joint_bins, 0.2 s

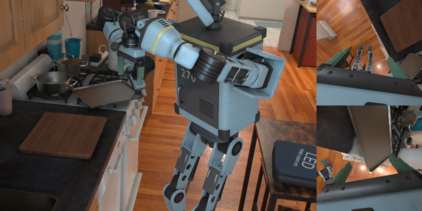R joints 122 38 -127 143 -85 102 106, 234 -304 124, -8 -66 -75, -8 -74 67, 110. L joints 116 9 -77 76 102 -109 70, 455 15 333, 0 0 -100, 0 -100 0, 110. Torso joints 510. Camera 1245 1122 876, -58 -69 -43, -78 62 6

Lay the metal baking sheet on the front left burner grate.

done
